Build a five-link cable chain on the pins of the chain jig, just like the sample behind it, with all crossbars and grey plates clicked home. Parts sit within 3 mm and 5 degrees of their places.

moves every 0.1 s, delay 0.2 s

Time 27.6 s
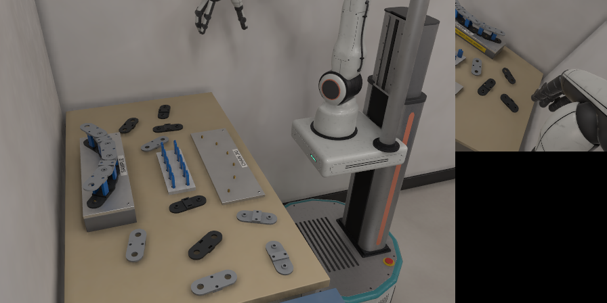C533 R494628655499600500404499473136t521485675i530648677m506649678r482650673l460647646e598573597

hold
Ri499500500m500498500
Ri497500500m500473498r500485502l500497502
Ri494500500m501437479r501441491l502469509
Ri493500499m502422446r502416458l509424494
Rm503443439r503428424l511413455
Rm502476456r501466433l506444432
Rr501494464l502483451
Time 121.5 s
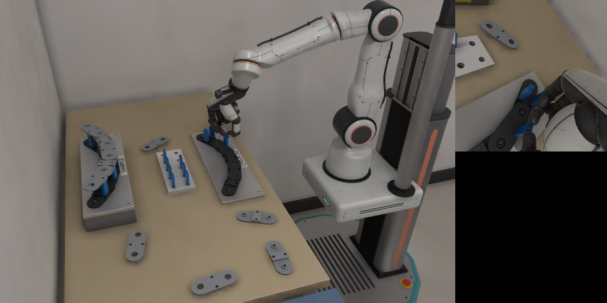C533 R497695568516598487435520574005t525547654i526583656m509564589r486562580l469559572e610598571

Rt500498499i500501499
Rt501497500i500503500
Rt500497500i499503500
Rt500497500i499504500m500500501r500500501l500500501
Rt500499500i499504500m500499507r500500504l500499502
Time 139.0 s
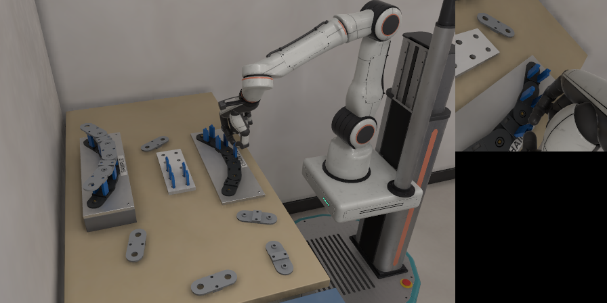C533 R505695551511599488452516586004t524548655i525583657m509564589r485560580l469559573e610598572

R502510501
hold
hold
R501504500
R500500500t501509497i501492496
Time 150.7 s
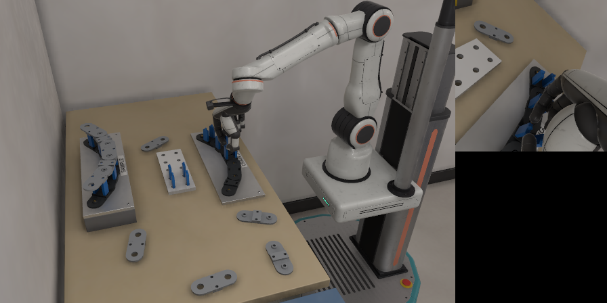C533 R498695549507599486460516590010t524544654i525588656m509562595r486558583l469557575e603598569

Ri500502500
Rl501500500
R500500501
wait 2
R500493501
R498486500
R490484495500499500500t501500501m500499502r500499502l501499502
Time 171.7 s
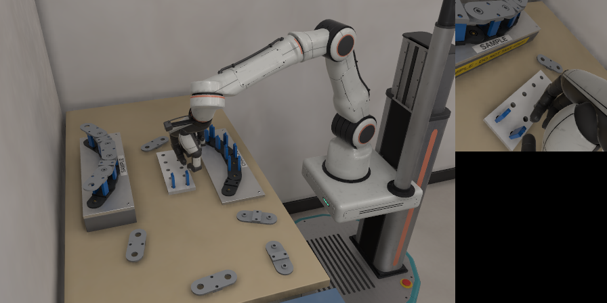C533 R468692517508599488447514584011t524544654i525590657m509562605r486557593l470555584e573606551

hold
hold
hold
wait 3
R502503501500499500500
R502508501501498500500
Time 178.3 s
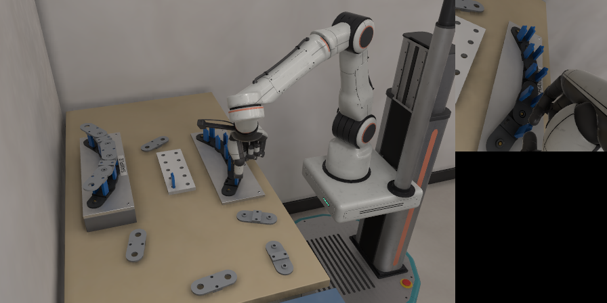C533 R506695514500599485509515599004t524548654i525583657m509564589r486561580l469559572e586602554

Rt500497499i500502499
Rt501496500i500503500
Ri500503500
Rt500499501i499504501m500499506r500497504l501498504
Rm500499508r500498504l500498504
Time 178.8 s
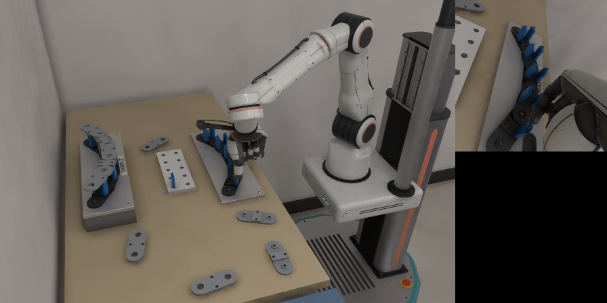C533 R506695514500599485509515599009t524544653i526585656m509564589r486561580l469559572e585602554

Ri499503501m500499508r500497509l501497508
Rm499500508r500499506l500499505
Ri500501500m499499508
Rm500499505r500500503l500500502
Rm500500503r500500503l501500502
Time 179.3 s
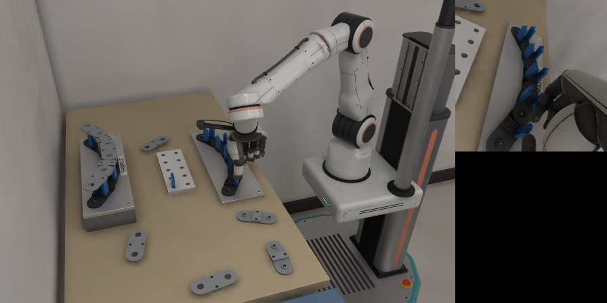C533 R506695514500599485509515599011t524544654i525590657m509562600r486558588l469556580e585602554

Rm500500502l501500502
R501498501r500500503l501500502
R501493501m500500501r500499502l500500502
R498487501
R489484501500496500500r500499501l500499501
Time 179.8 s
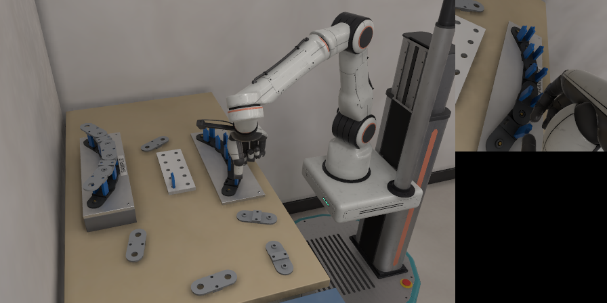C533 R506695514501599485509515599011t524544654i525590657m509561605r486558592l470556583e585602554

R477485500500491500500l501499501
R463489500500486500500
R453494500500483501500
R447497500500480501500
R446497500499479502500
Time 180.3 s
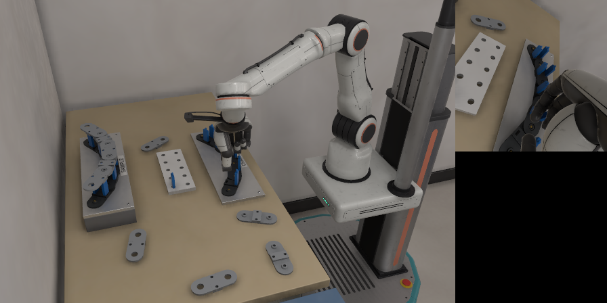C533 R494688514503599486493514599011t524544654i525590657m509561605r486557594l470555585e582603552

R446497500499478502500
R450498499499478502500
R458504499499482503500
R468508500499488503500
R481511500499494503500
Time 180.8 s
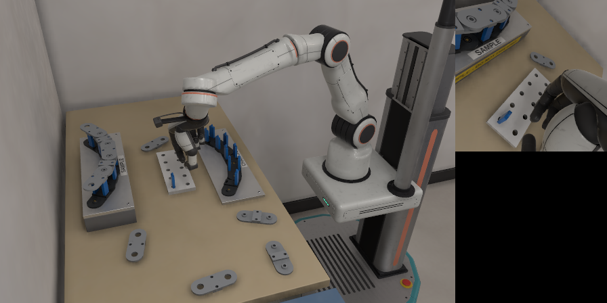C533 R465687513509599488454515588011t524544654i525590657m509561605r486557594l470555585e568609548

R491512501
R498507501
hold
hold
hold
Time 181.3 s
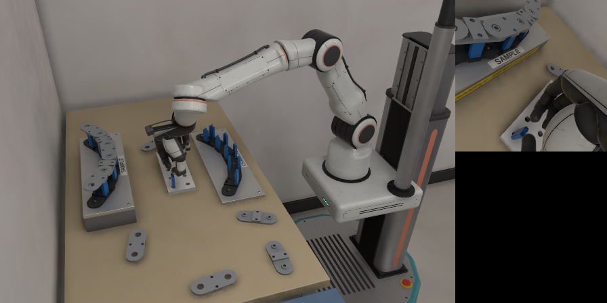C533 R457693513508599488447514584011t524544654i525590657m509561605r486557594l470555585e563612546

R501504500499499500500
R501509499499498500500
R501511500
R501509500
R501505501
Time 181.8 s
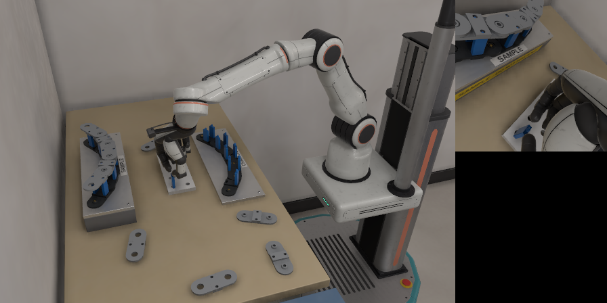C533 R457695513508599487446515583011t524544654i525590657m509561605r486557594l470555585e564611547

hold
hold
Rt500502501i500497500
Rt500505500i500495500
Ri500495500
Rt500504500i501494500
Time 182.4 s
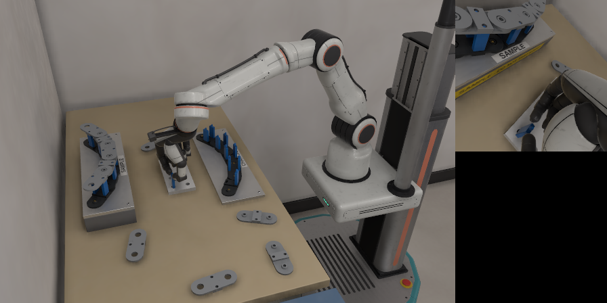C533 R457698513508599487446515583009t524545655i525589657m509561605r486557594l470555585e564612547

Rt500498500i500499499
Rt501500499i501497498m500501499r500500499l500500499
Rt501504497i501495497m500500496r500500496l500501497
Ri501494497m500500495l501501496
Rt500502499i500498499m500500495r500500496l501501496
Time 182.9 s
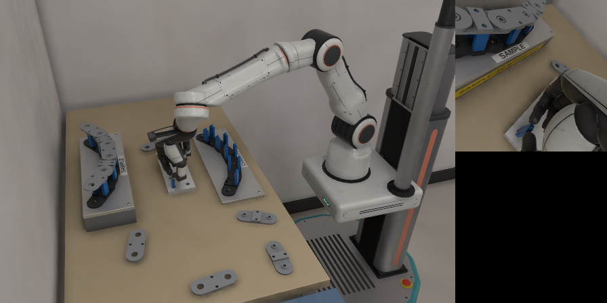C533 R457697513508599487446515583005t524547654i526585656m509562604r486557593l470555584e564612547

R500495501t500503499i500497499m500500495r500500496l501501496
R500491501t501504499i501496499m500500496r500500496
R501488501t501505499m500500496r500501496l500501497
R501489501t501506498i501495498m500501496r499501497l500501497
Rt501507498i501494498r499501497l500501497
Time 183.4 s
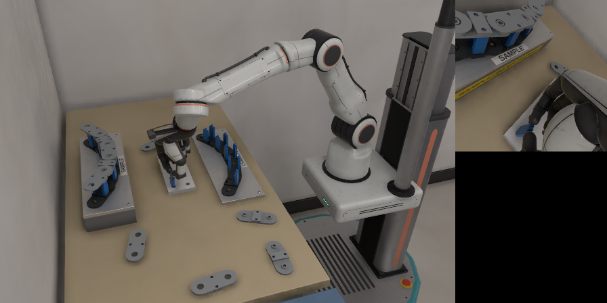C533 R457695513508599487446515583004t524547654i526583656m509562597r486557587l470557578e564611547

R501497501i501493497m500501497r499501497l500501497
R501499501t501508497m500501497r500501497
Ri501492497m500501497r500502497l500501498
R501499501
R505495501500502500500
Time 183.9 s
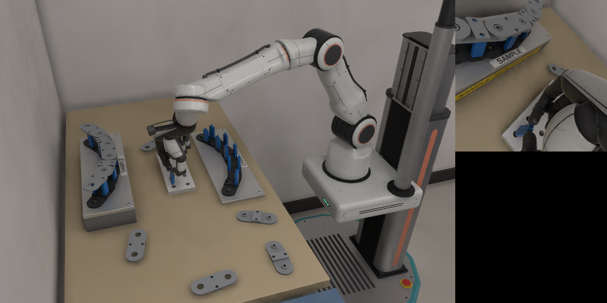C533 R457693513508599487446515583004t524548655i526583656m509563591r486558582l469559574e564611547

R510492502500504500500m500500499r499502498l500500499
R520492503499510500500
R531495503499516498500
R543496504499522497500
R550496505498526497500
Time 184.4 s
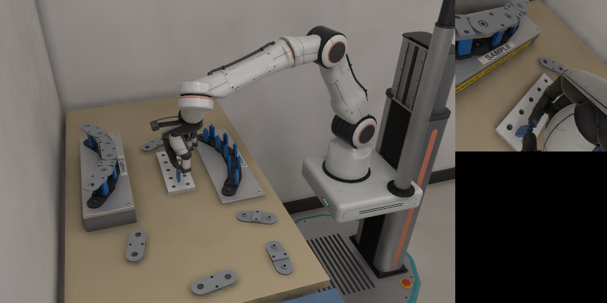C533 R464691513506599485456516588004t523548655i526583657m509564589r485561579l469559572e567610548

R555495505498528496500
R552496505498527495500
R542500504498523496500
R532503503499519496500
R521507502500511496500
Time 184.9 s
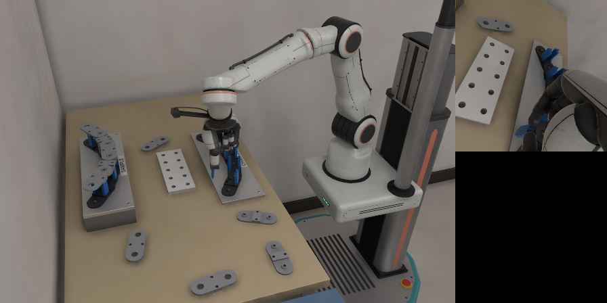C533 R490689515501598479503521598004t523548655i526583657m509564589r485561579l468559572e578604552

R511509502
R506507502
hold
hold
hold
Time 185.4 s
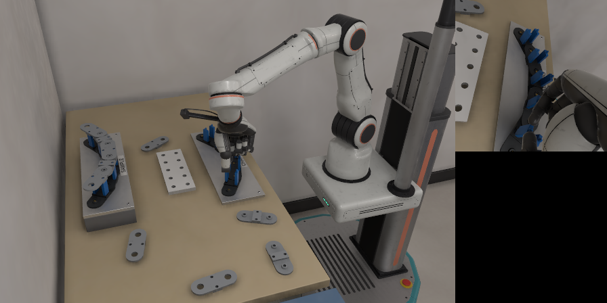C533 R498692515502598478517521596004t523548655i526583657m509564589r485561579l468559572e581603554

R500501502500501500500
R500503502500502500500
R500504502t503508496i501493496
R501504502
R501504501
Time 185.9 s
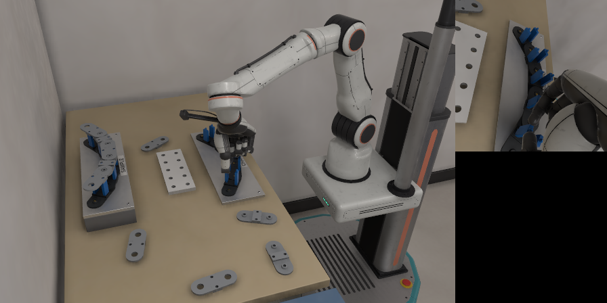C533 R498693516502598478518521596004t523548655i526583657m509564589r485561579l468559572e580603553

R501503501
R500502501
hold
hold
hold
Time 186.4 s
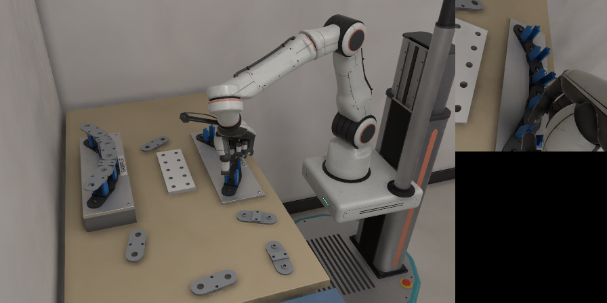C533 R498695516502598478518521596005t524547655i526582656m509564589r485561579l468559572e580603553

R501503501t502511496i502491496
R502505501t502512495
R502507501
R502510501
hold
hold
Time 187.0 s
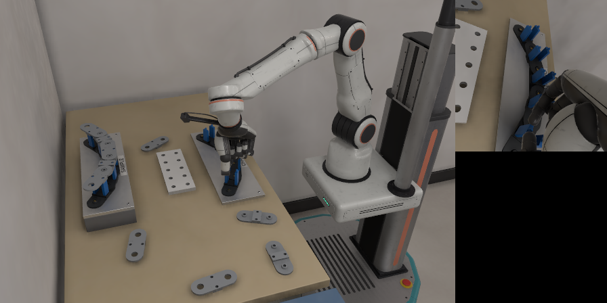C533 R498695516501598479518521596005t524547654i526582656m509564589r485561579l468559572e580603553

R501504501
R500500501t501509497i501493497
R500499501t500503499i500497499
Rt500499500i500500499
Rt500498500i500501500
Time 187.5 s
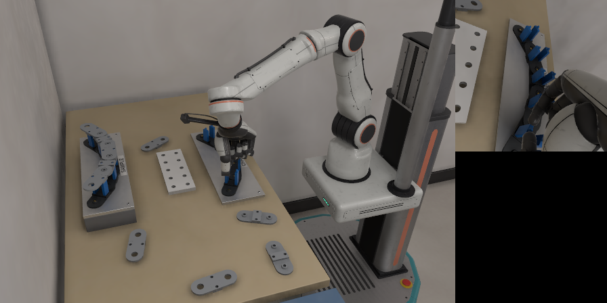C533 R498695516502598479518520596005t524547654i526582657m509564589r485561579l468559572e580603553

Rt500497500i500502500
Rt501497500i500503500
Rt501497500i500505500
Rt500499500
Ri500505501
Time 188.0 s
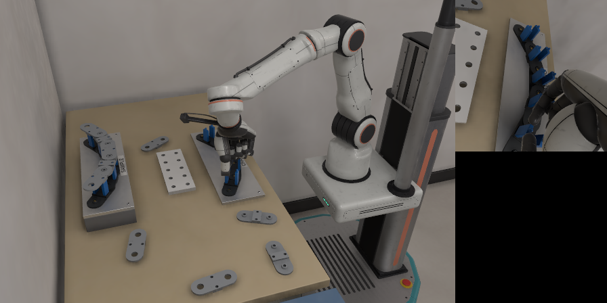C533 R498695516502598479518521596008t524544654i526583656m509564589r485561579l468559572e580603553

hold
Ri499503501r501500500l499500500
Ri499502500
hold
hold
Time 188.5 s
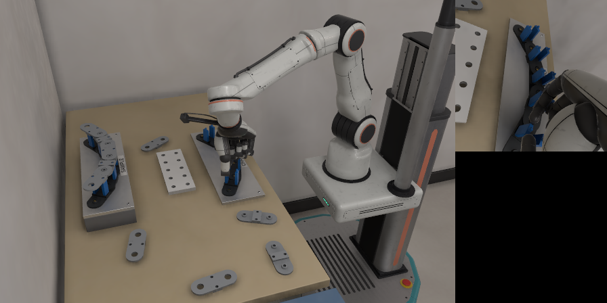C533 R498695516502598479518520596011t524543655i526587656m509564589r485561579l468559572e580603553

Rr499500500l501500500
hold
Ri500501501
R500499501
R500493501
R501486500t500498500i499505501m500499502r500499502l501499502
R504478497t500493500i499511500m500499508r500496505l502497504
